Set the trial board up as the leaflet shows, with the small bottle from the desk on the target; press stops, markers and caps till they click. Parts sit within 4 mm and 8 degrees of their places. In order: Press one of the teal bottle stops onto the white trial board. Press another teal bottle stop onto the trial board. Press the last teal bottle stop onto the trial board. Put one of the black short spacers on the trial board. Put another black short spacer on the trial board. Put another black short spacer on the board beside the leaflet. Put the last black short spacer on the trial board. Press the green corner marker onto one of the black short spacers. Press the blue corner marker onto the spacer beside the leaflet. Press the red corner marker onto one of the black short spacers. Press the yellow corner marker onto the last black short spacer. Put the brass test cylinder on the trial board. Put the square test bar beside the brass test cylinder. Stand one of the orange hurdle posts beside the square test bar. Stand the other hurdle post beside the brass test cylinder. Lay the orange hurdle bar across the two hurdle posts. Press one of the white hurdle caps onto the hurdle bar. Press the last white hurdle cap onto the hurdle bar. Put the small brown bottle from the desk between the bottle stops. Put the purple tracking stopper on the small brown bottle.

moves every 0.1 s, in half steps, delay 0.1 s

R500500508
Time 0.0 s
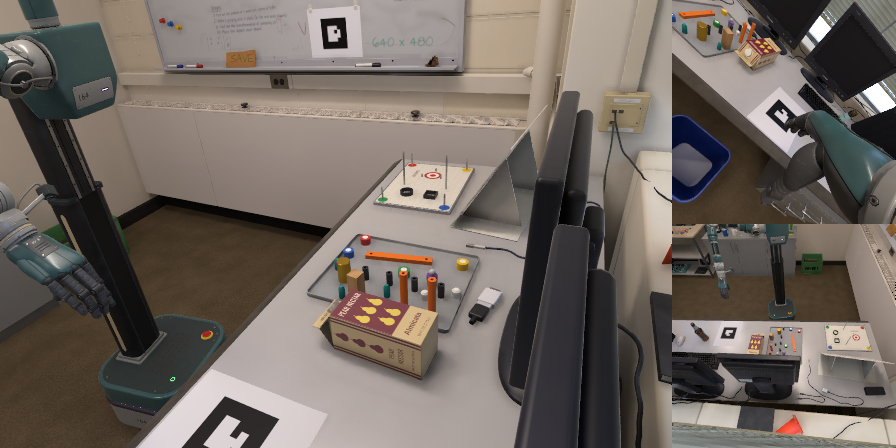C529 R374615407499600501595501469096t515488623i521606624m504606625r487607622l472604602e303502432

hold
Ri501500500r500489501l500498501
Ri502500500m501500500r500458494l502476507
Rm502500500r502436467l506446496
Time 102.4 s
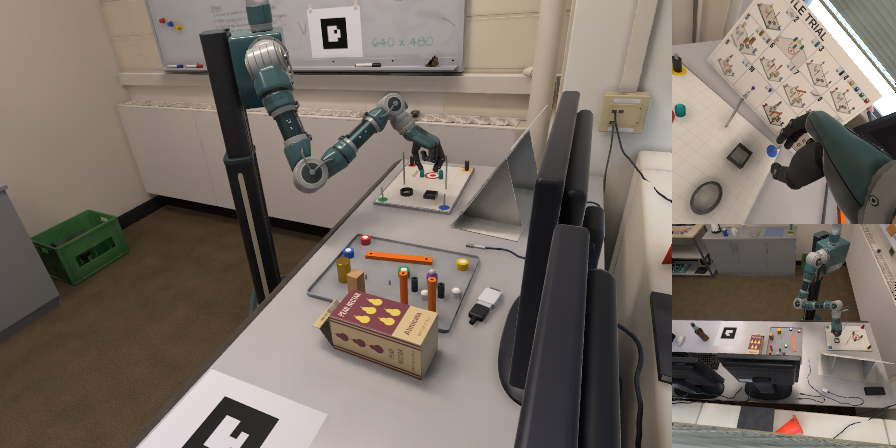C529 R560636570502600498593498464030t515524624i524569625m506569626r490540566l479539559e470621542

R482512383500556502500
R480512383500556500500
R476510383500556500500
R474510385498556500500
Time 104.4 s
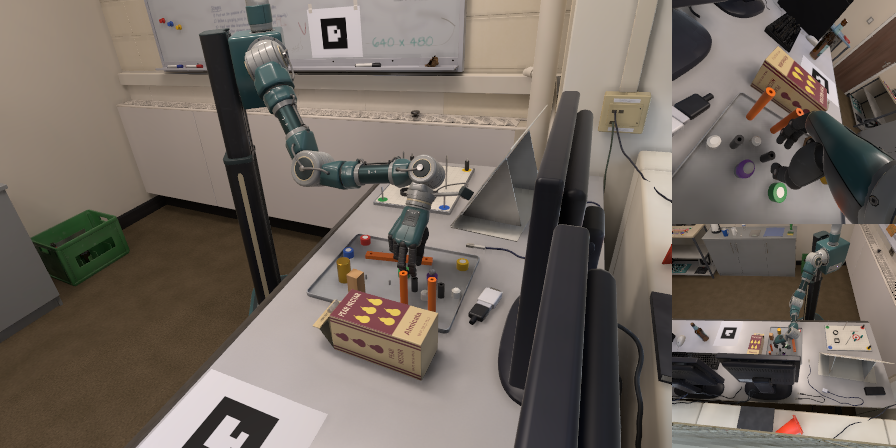C529 R533654464499600501444500417030t515524624i524569625m506569626r490540566l479539559e475610528

R498508500
hold
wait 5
R500496504
hold
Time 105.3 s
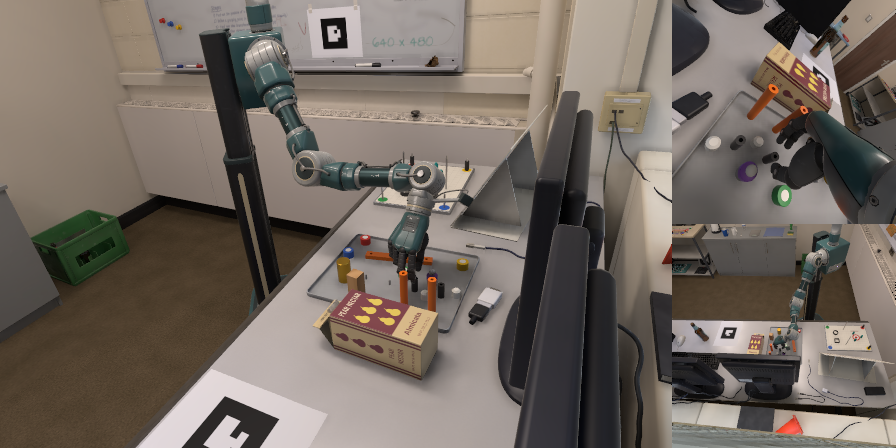C529 R533656464499600501444500417030t515524624i524569625m506569626r490540566l479539559e476610529

hold
hold
R496512502t500501501i500497500m500496500
R496526502t500503501i500494500m500494500
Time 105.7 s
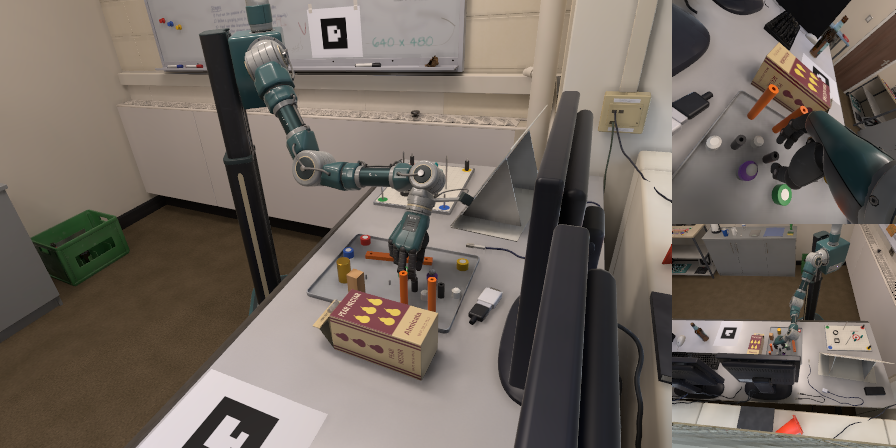C529 R533656464499600501444500417030t515524624i524569625m506569626r490540566l479539559e476610529

R498532502t500504501
R498524502t500506500i500494500m500494500
R498512502t500506500i500494500m500494500
Rt500506500i500494500m500494500
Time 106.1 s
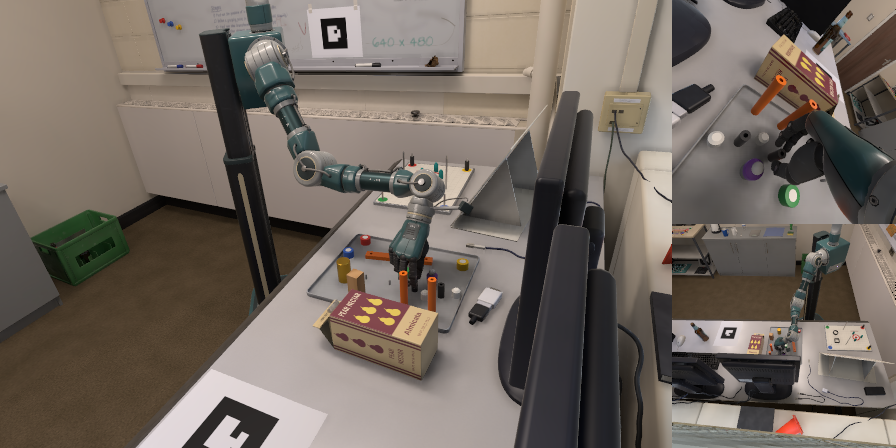C529 R533662464499600501444500417018t515529625i524562626m506562626r490540566l479539559e476611530

R498500502t500506500i499494500m500494500
Rt500506500i499494500m500494500
Rt500503499i499498499m500498499
R498498502t500508497i499497498m500498498r500500499
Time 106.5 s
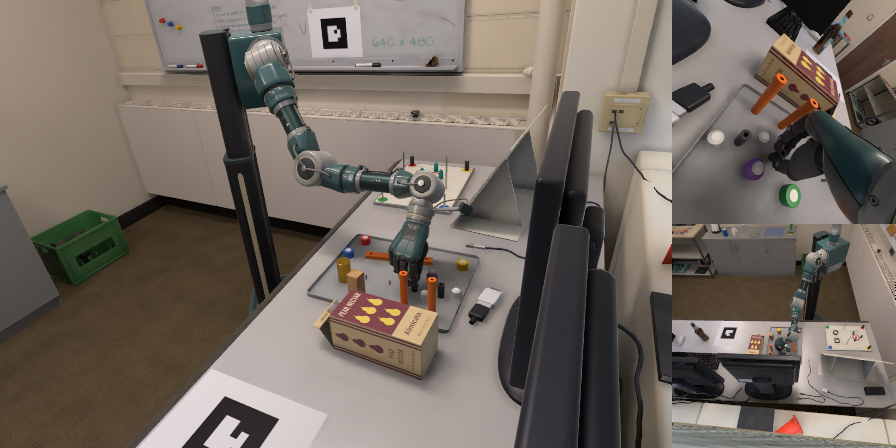C529 R533662464499600501444500417009t515533626i524557626m506556627r490540566l479539559e476611530

Rt501512496i499495498m500496497r500500497l500500497
Rt501514496i499494498m500494497l501500497
Rt502512496r500500497
Rr500500497l501501498
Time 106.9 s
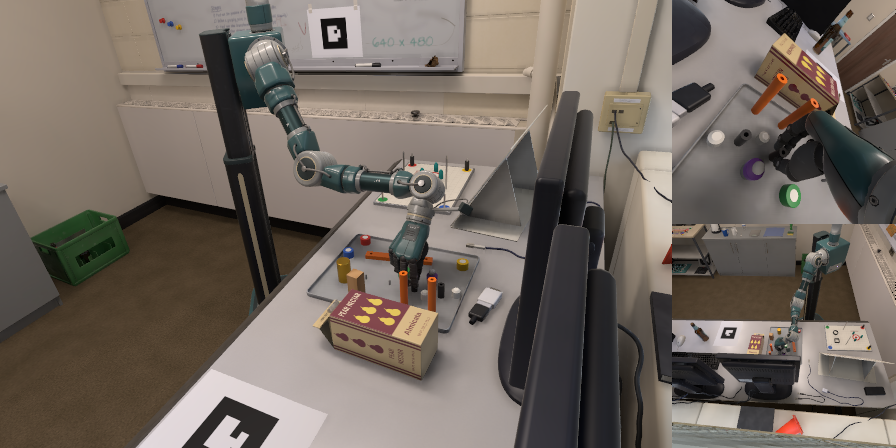C529 R533662464499600501444500417007t515535624i524557626m507557626r490540563l479539557e476611530

Ri499493498m499493497l501501498
Rr500500497l500500498
Rl500500498
Rm500494497r500501497l500500498
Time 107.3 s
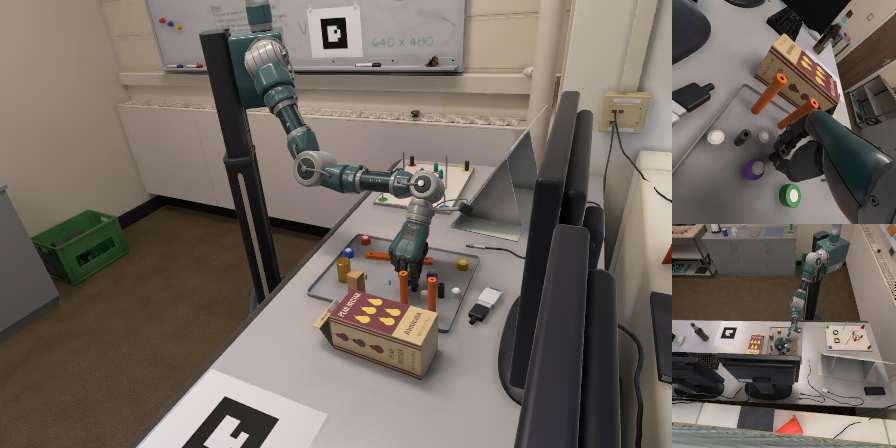C529 R533662464499600501444500417006t515535624i525556626m506556625r490540560l479540554e476611530

hold
R498484502r500501498l500501498
R500460504
R510432512500494500500
R523412527500482500500m500495498r500501499l500501499e495490486
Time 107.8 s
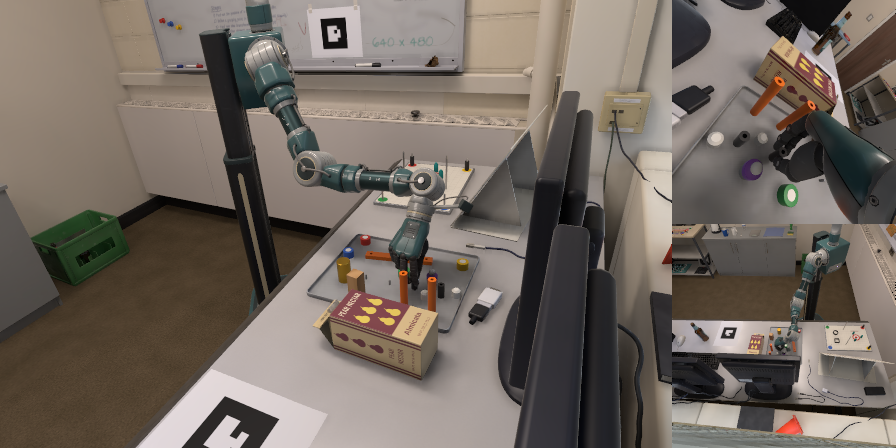C529 R533659464499600501444500417006t515535624i525556626m506556625r490541557l478541552e476611530

R540408543500468500500
R554420560500456500500
R565438574502448500500i498493497r499501499
R569452585502442500500
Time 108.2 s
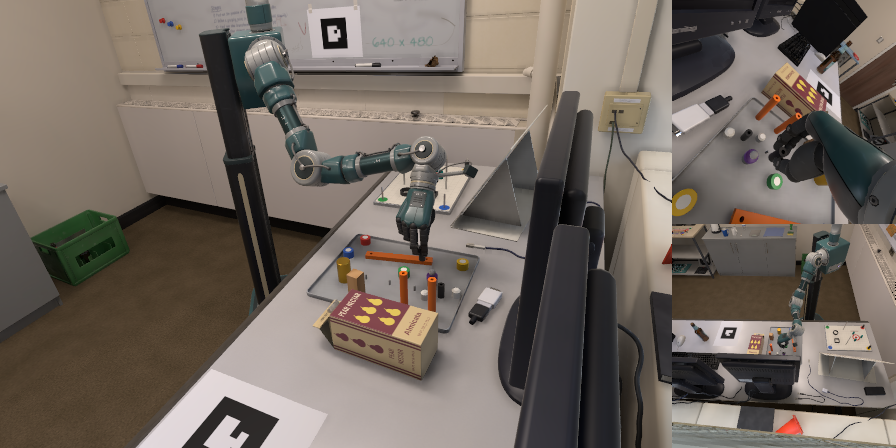C529 R540642471499600500461500408006t515535624i525556626m507556625r490542556l478542551e475610528

R567458588500440500500
R561462590500438500500
R557462592502438500500
R551462592502440500500t503512497
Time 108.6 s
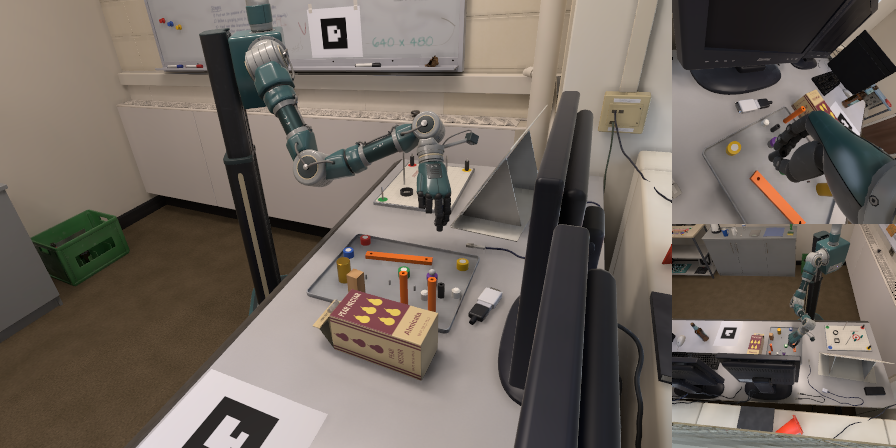C529 R553634488498600500501500400006t515535624i525556625m507556625r490543556l478542551e476611530

R547462596502440498500e504496498
R543462598500440498500
R536462599500438498500
R532462601502438500500
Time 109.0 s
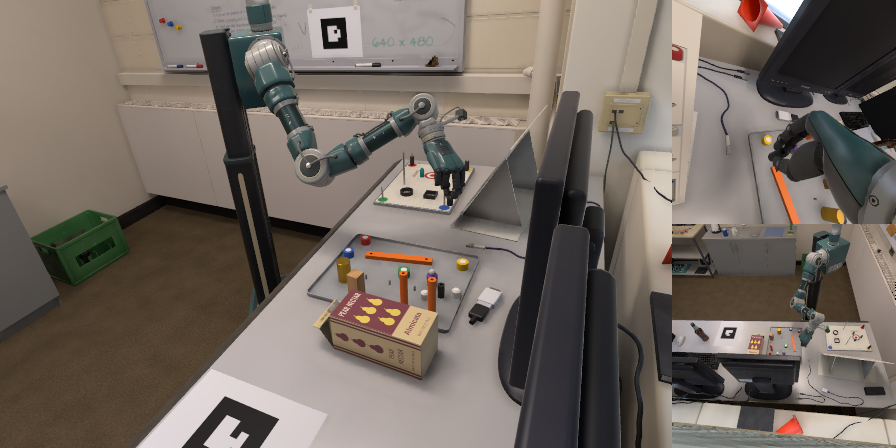C529 R563626507498600500542500409006t515535625i525556625m507556625r490543556l478542551e476611530

R528472603502440500500
R524486605502440500500
R518510607502440500500
R514532607502440500500
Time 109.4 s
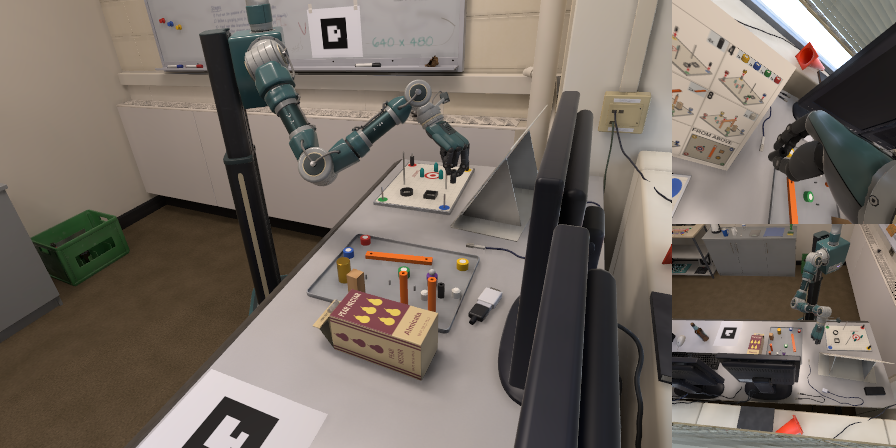C529 R569621525499600499572500430006t515535625i525556625m507556625r490543556l478542551e478611531

R508552604502444498500
R504562602502446498500
R501570594502450500500
R499576580500458500500
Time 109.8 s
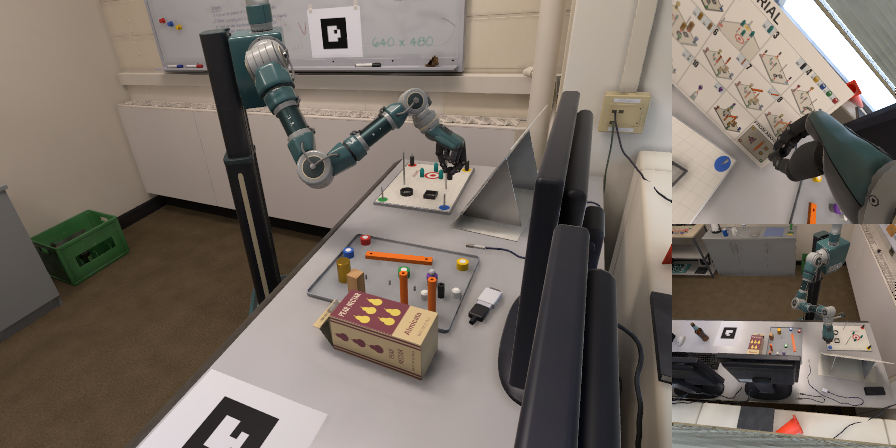C529 R571629548499600499595501469006t515535625i525556625m507556625r490543556l478542551e475614534

R496572556500472498500
R497558532502484498500
R497536514
R498518504500498500500
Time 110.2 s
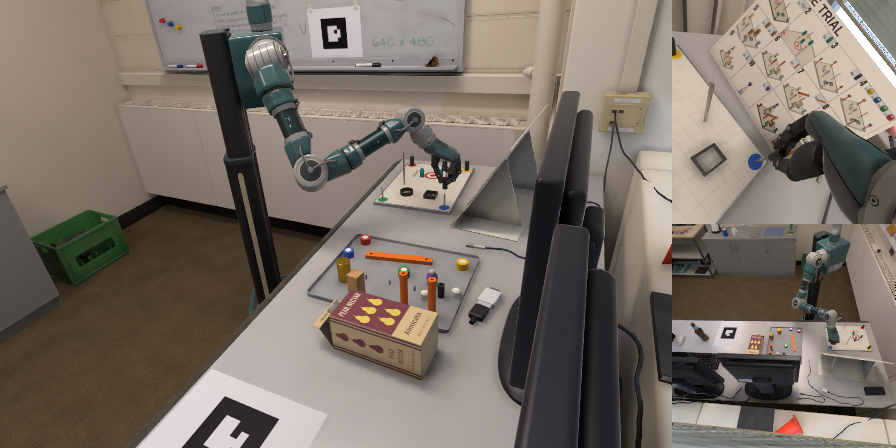C529 R571643560499600499600500490006t515535625i525556625m507556625r490543556l478542551e471618537

hold
hold
hold
R498500500500500496500
R496504500502500492500
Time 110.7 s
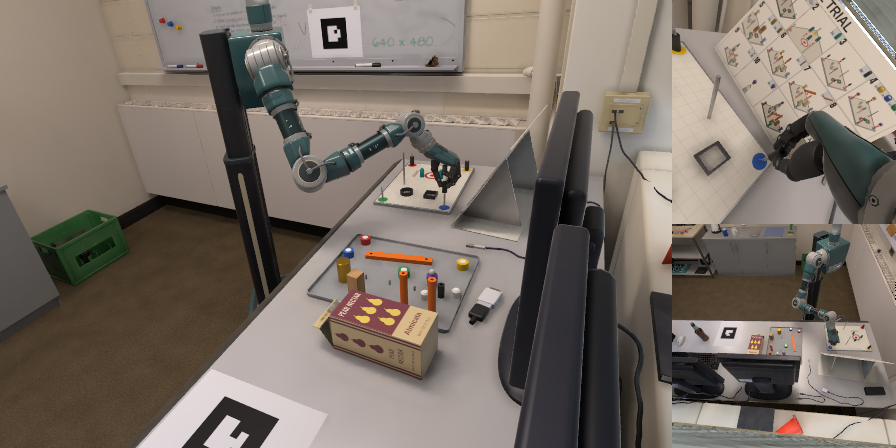C529 R571646561499600500600501491006t515535625i525556625m507556625r490543556l478542551e471618537

R496506500
R498504502
R500506502
R498510502
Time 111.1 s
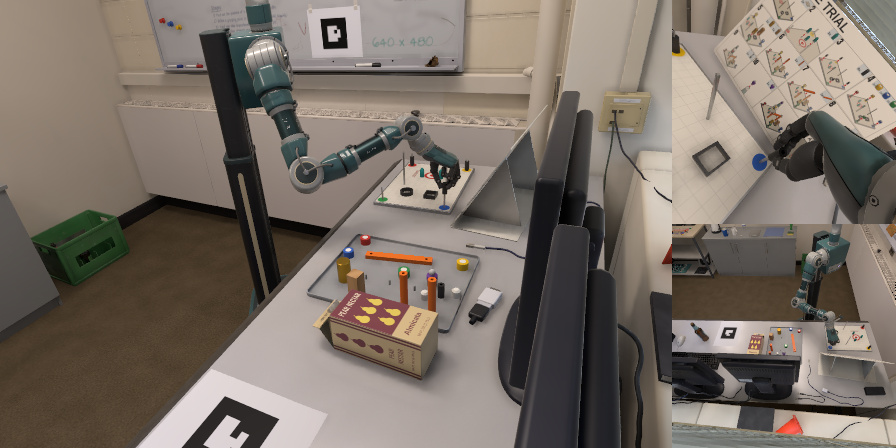C529 R571647560503600501600497491006t515535625i525556625m507556625r490543556l478542551e469619537

hold
hold
hold
R500512502498500500500e500498496
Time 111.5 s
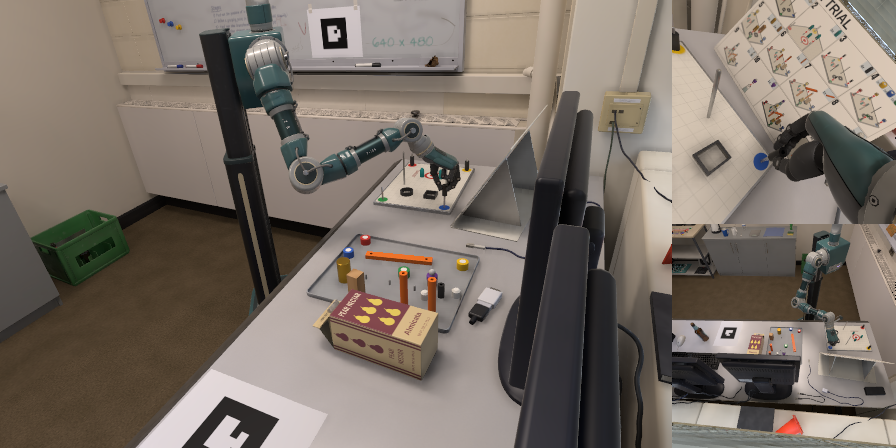C529 R571648560503600501600497491006t515535625i525556625m507556625r490543556l478542551e468619537

R500528502496500500500
R498540502
R498540502
R498534502
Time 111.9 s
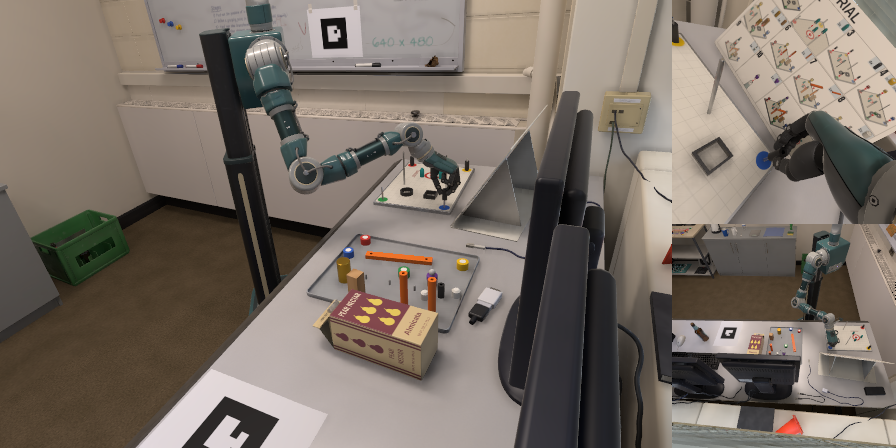C529 R571653560503600499600497491006t516535625i525556625m507556625r490543556l478542551e468619538

R498526502
R498516500
R498510500
hold
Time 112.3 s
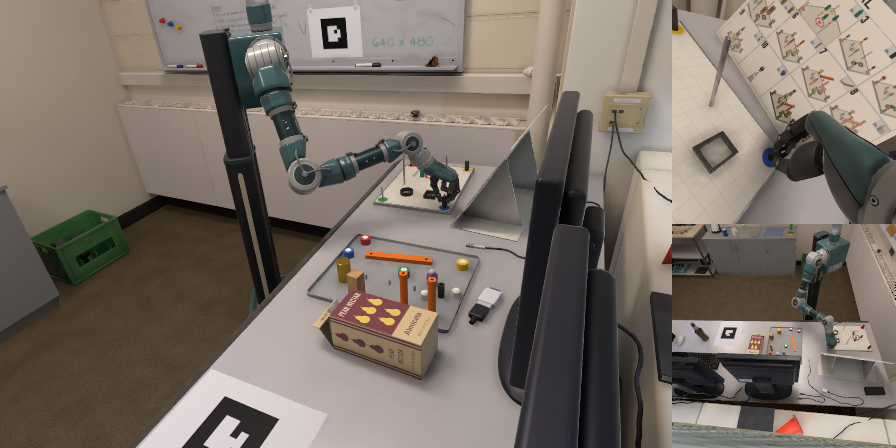C529 R571659560503600499600497491006t516535625i525556625m507556625r490543556l478542551e466620539

hold
hold
Rt502506498i499496499m500498499
R498498500t500501500i500499500m500499500
Rt500499500i500501500m500501500
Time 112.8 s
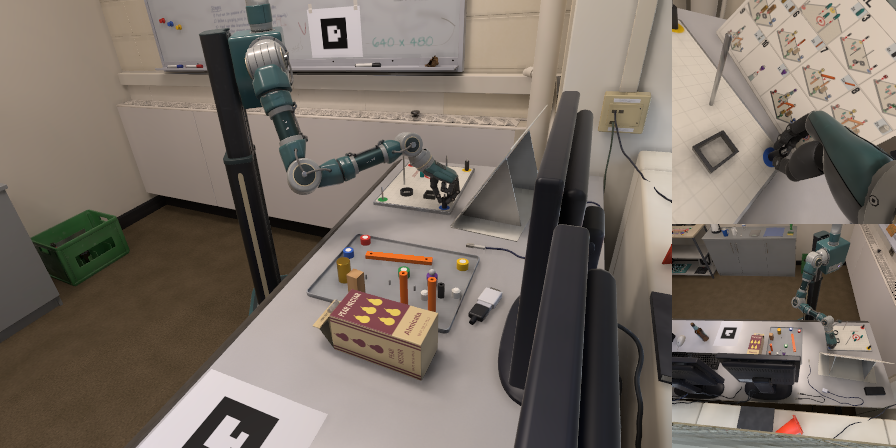C529 R571659560503600499600497491006t516534625i525556626m507556625r490543556l478542551e466620539

Rt500498500i500502500m500502500
R498498502t500498500i500502500m500503500
R498494502t500497500i500503500m500503500
R498474500500502500500t500493500i499509500m500509500r500499504l500499503
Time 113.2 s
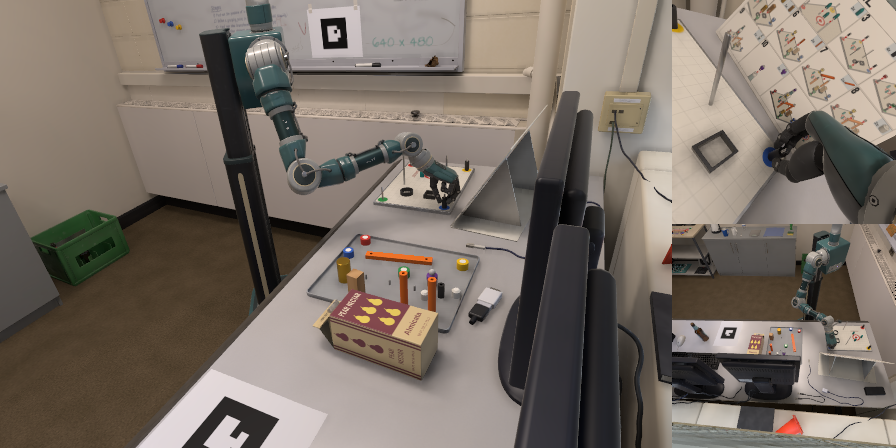C529 R571659560503600499600497491011t516532625i525559626m507558626r490543556l478542551e466620539

R496452494500504500500t500493500i499510500m500510500
R495426482500512500500r500498507l501498506
R489412466500520500500l500499503
R486404445500530500500r500500503l500500503
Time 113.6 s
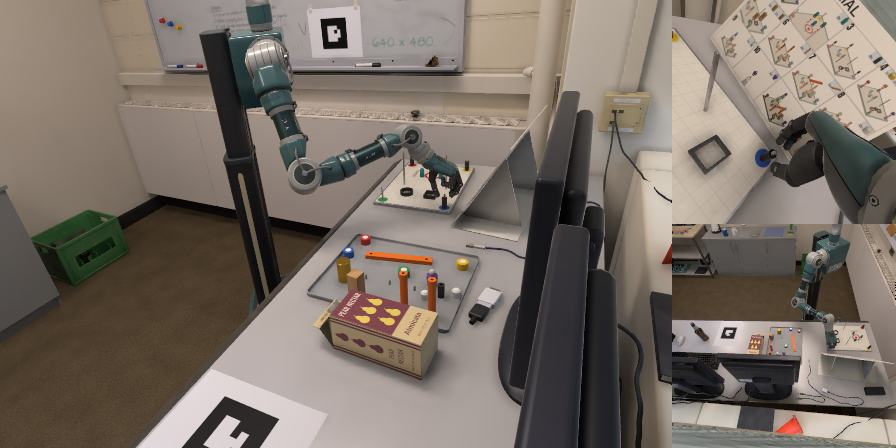C529 R571651558502600499599497488028t516525625i524568626m507568626r490541560l478540554e467619537

R480410431500536502500t499500500r500500502l500500502
R479422421500542502500r500500502
R477434413500548502500
R473454405500554502500r500500502l501500501
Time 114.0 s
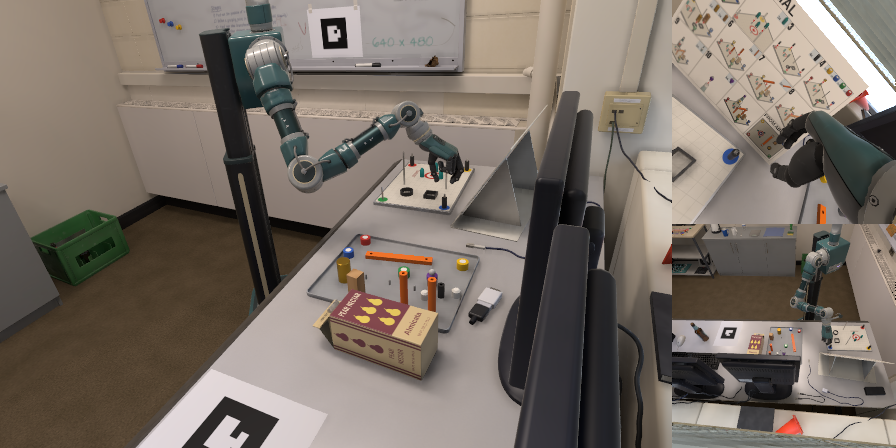C529 R568634545502600499594498465029t515524625i524569626m507569626r490541564l478540558e469616534

R472472397500556500500
R472498393500558502500
R472516393500558502500l500499501
R472528395498558502500e496498494
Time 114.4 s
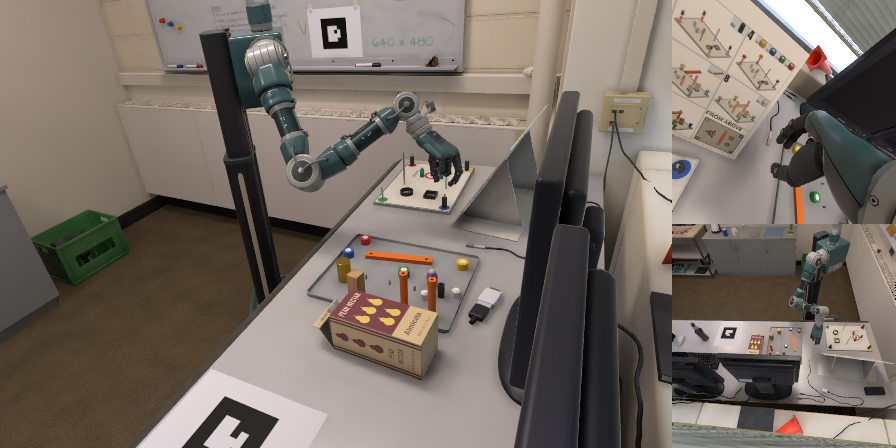C529 R563628525501600499574499433029t515525625i524569626m507569626r490541566l479540559e469615532

R472532395498558500500e498496492
R472532393498558500500
R472530393500558500500
R472530395500558500500
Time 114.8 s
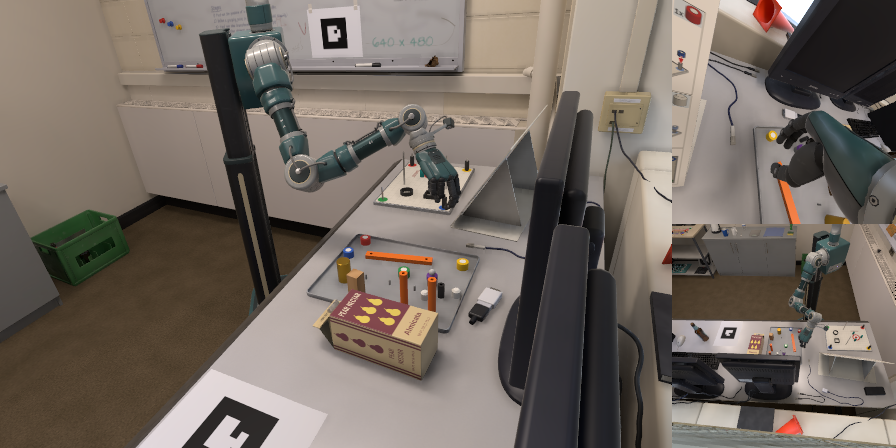C529 R558634504500600499542500409029t515525625i524569626m507569626r490541566l478539560e469615531

R472530395500558500500
R472530395498558502500
R474528395498558500500
R474530395498558500500
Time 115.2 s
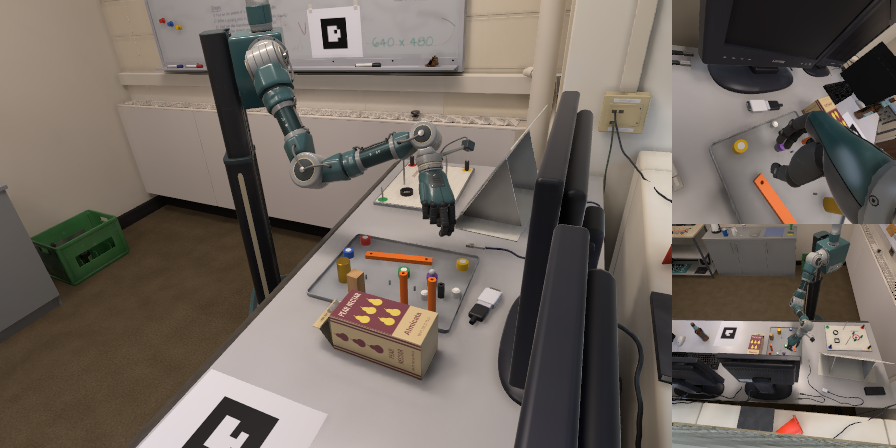C529 R553640482499600500503500400029t515525625i524569626m507569626r490541566l478539560e474612530

R474532397500556500500
R475542411500548500500
R481550429498538500500
R485550459498524500500
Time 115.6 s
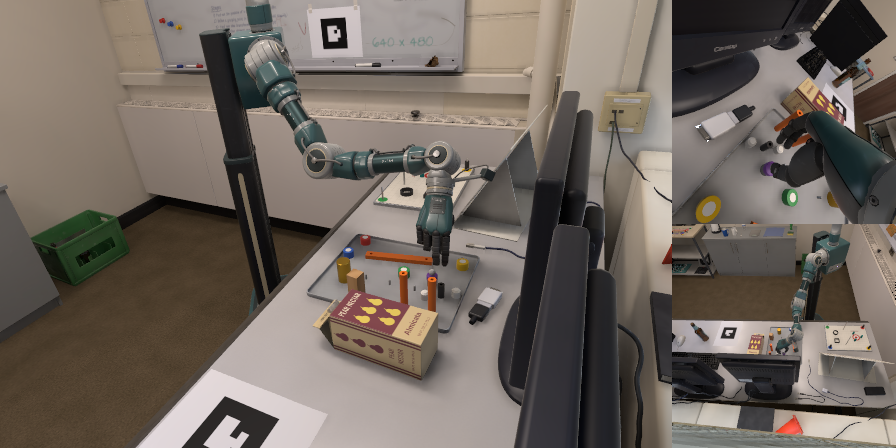C529 R548647462498600501466501406029t515525625i524569626m507569626r490541566l478539560e485604528

R493538482498512500500
R496522498
R498508502
hold
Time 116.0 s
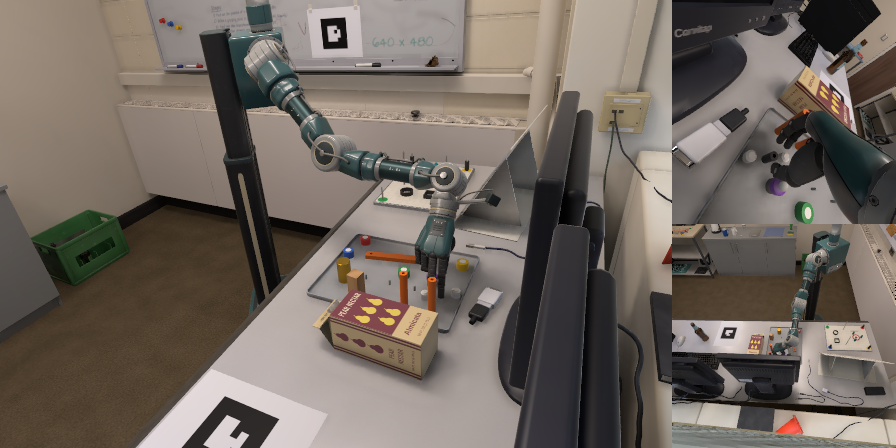C529 R547656456498600501455500411029t515525625i524569626m507569626r490541566l478539560e490600527

hold
hold
R498510502500500498500t500507500i500493500m500494500
R500524502
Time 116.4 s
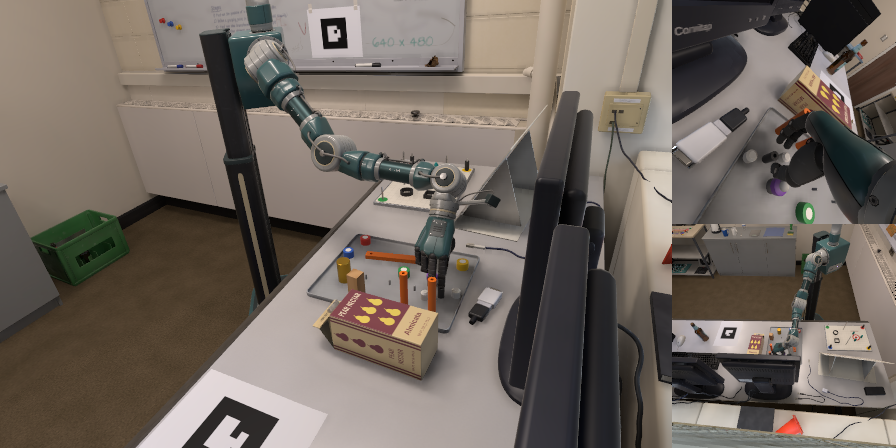C529 R547656456498600501456500410029t515525625i524569626m507569626r490541566l478539560e490600527

R500528502t500507499i500493499m500494499
R498522504498500500500t500506499i499492499m500494499
R496510504t500505500m500494500
R496504504i500495500
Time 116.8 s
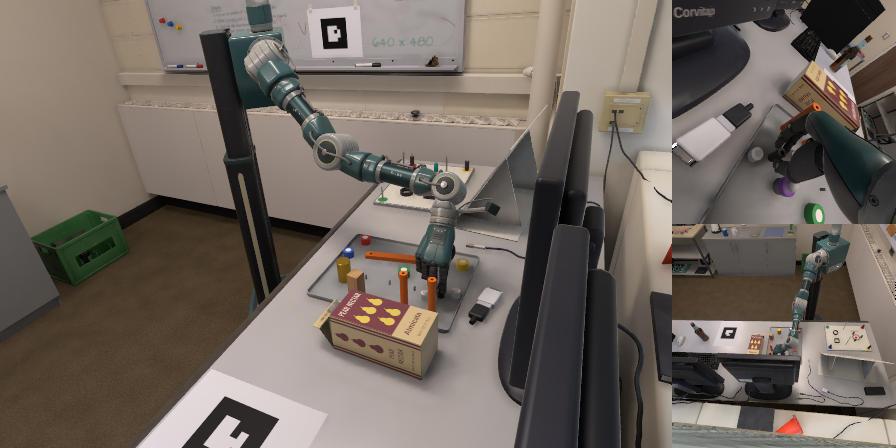C529 R547662456499600500455500411012t515533624i524559625m507561625r490541566l478539560e491600528

Rt501500500i500499500m499500500
Rt501505498i500498499m499499499r500500499l501500499
Rt501509497i499496499m499497498r500500497l501501498
Rt501512496i499495498m500495498l501501497
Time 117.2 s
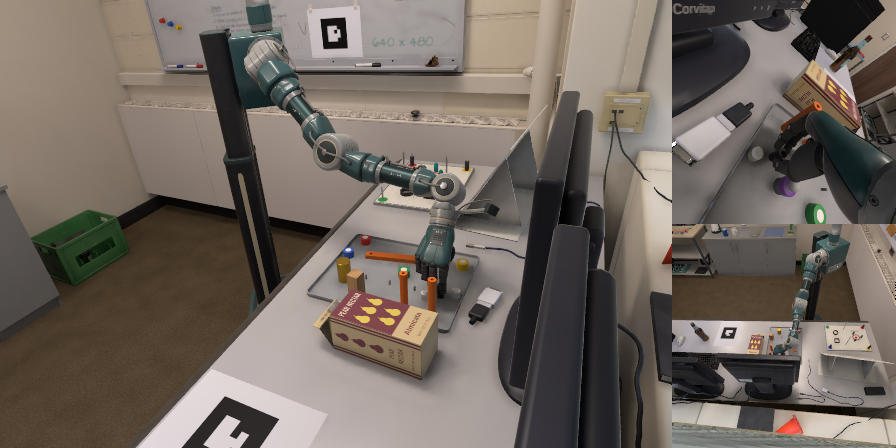C529 R547662456499600500455500410010t515534624i524558625m506559625r490541566l479539559e491600528

Rr500500497
Ri499494498m500494498r500500497l501500498
Rl500500498
Rr500500497l500500498
Ri498494498l500500498
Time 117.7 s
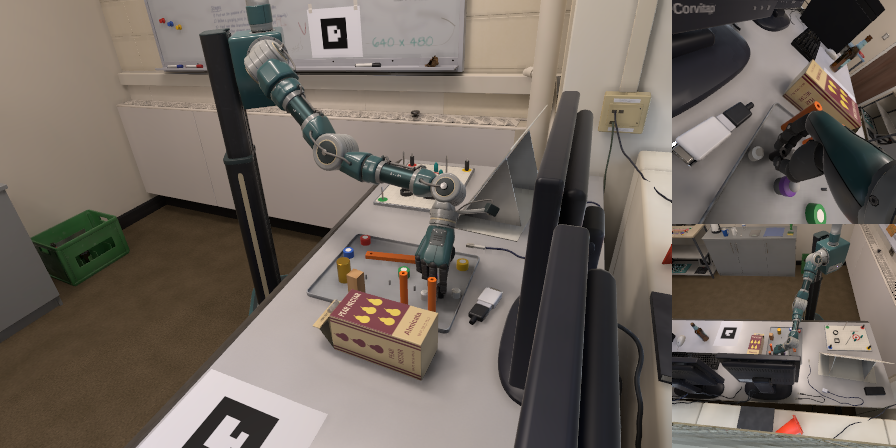C529 R547662456499600500455500410008t515535624i524558625m506559625r490541562l479540556e491600528

Rr500501497l500501498
hold
Rr500501497l500501498
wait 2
Rr500501499l500501499
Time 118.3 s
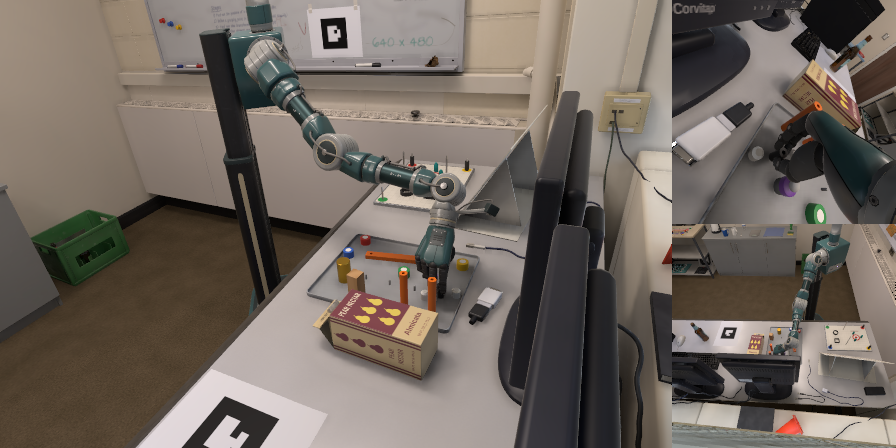C529 R547662456499600500455500410008t515535624i523558625m506558625r490541557l478541552e491600528

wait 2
R496474506
R500446510500496500500
R507418522500488500500
R517408541500480500500e474512493
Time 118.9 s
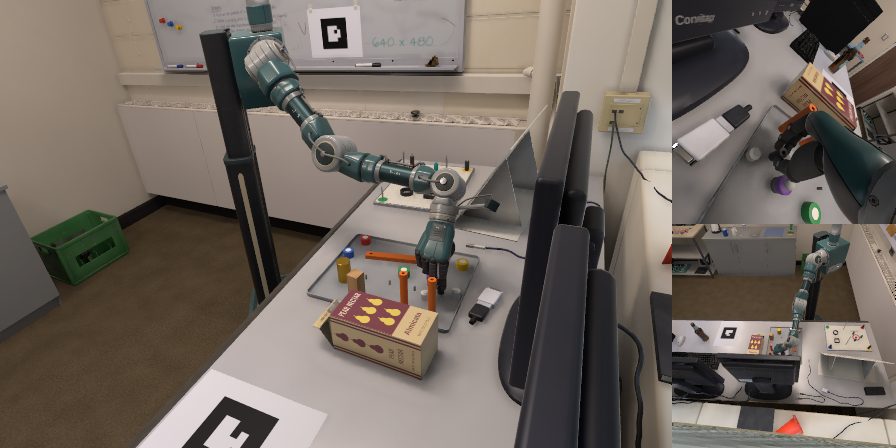C529 R547657457499600500456500410008t515535624i523558625m506558625r490542556l478542551e489601528

R526412563500468500500
R533424579500460500500
R537442595502452500500
R536452601502446500500t500511497r500501499
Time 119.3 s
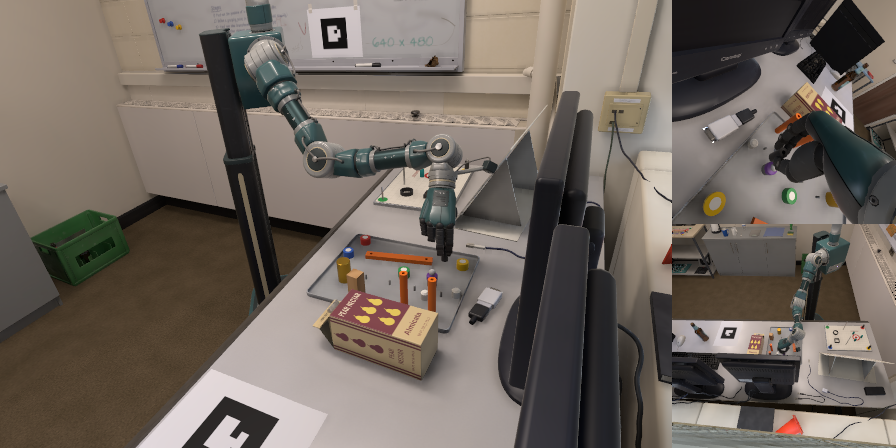C529 R552641467499600500474499403008t515535624i523558625m506558625r490542556l478542551e483605528

R532462607502442502500
R528464609500442500500
R524466611500442500500
R518468611502440500500e476512501
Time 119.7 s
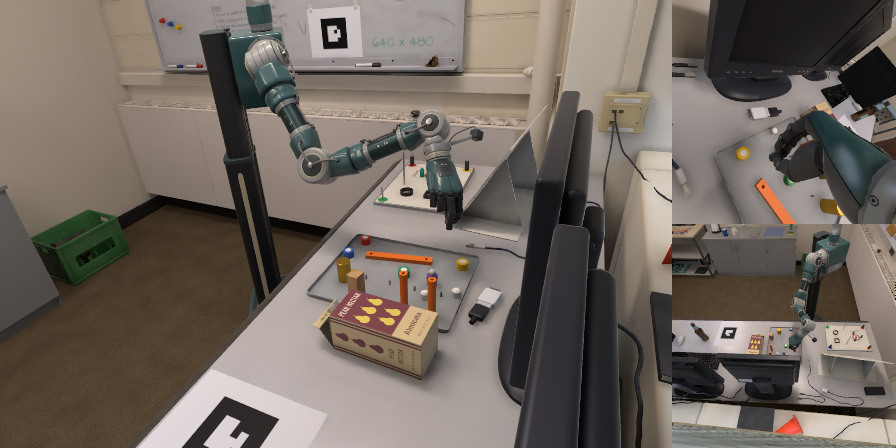C529 R559632488499600500512500401008t514535624i523557625m506558625r490543556l478542551e478610530

R512468609502440500500
R504470606502440500500
R498470606502440500500
R494470604502440500500
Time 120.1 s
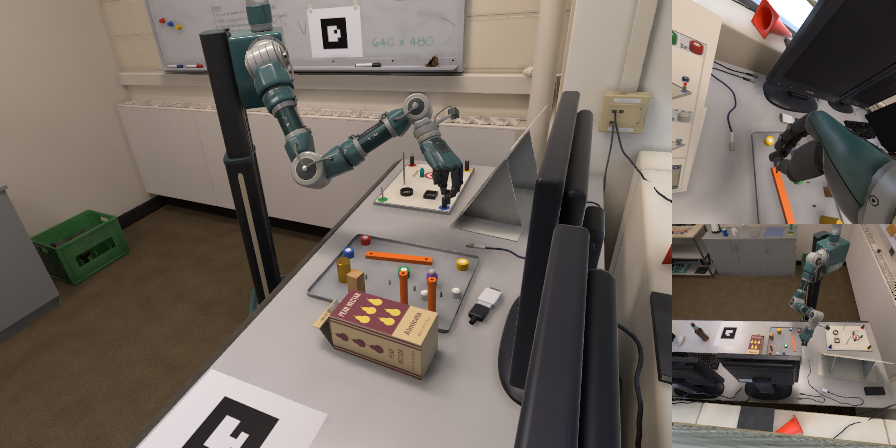C529 R561627506499600499546500411008t514535624i523557625m506558625r490543556l478542551e473613531

R488476604502442500500
R482486603500442500500
R474502603500440500500
R468514601502440500500e456508492
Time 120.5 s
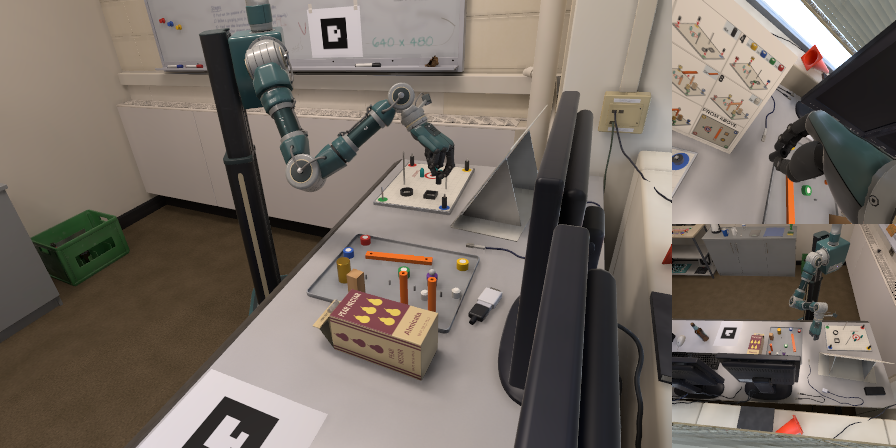C529 R559621527499600499577500436008t513535624i523557625m506558625r490543556l478542551e469615531

R462524601502440500500
R456528598502440500500
R450532598502440500500
R444532598502442500500
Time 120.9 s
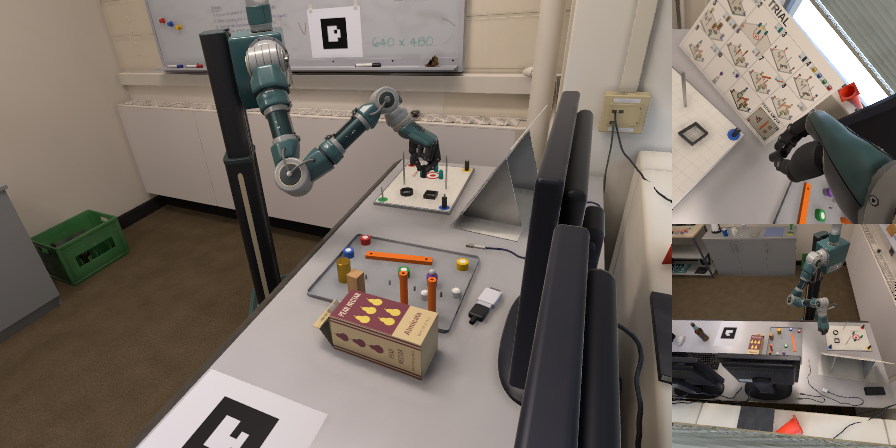C529 R553624546500600499596500473008t513535624i523557625m506558625r490543556l478542551e460616530

R439532596502442500500
R435532594502442500500
R429530589502442500500
R427532587500446500500
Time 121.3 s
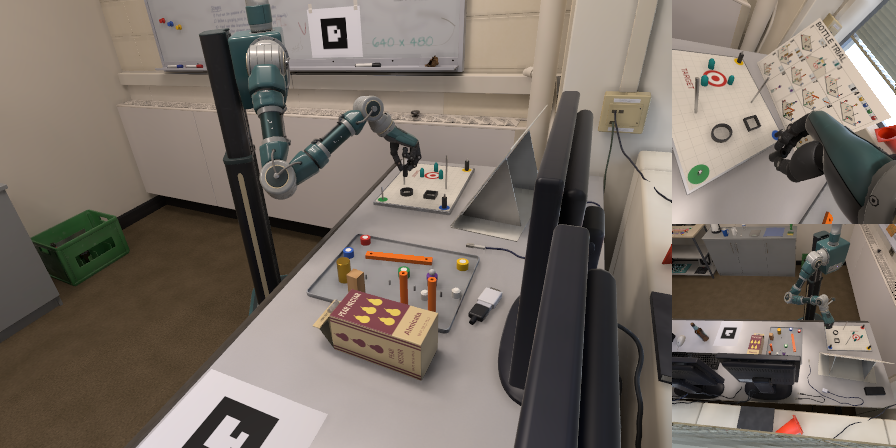C529 R540631567500600499598500518008t513535624i523557625m506558625r490543556l478542551e449617528

R433542574500454500500t503511497m500494497
R444552560500462500500
R463552537502476500500
R479542519502488500500
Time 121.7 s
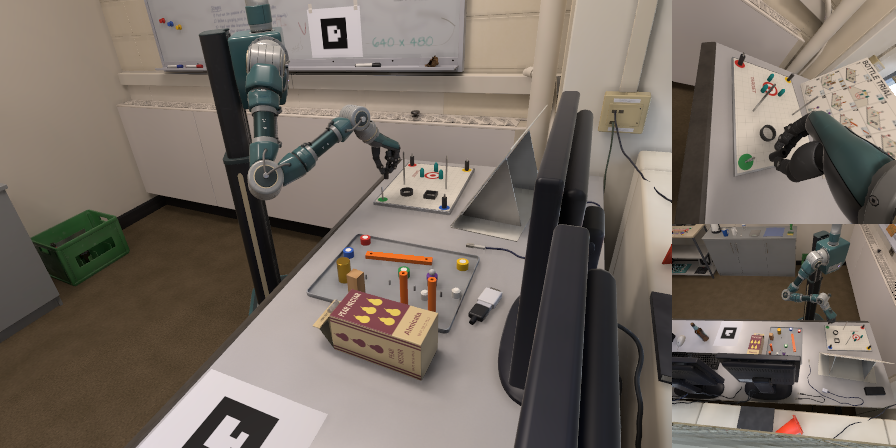C529 R527639582501600499587500549008t514535624i523557625m506558625r490543556l478542551e440615527

R492524508
R498510504500498500500
hold
hold
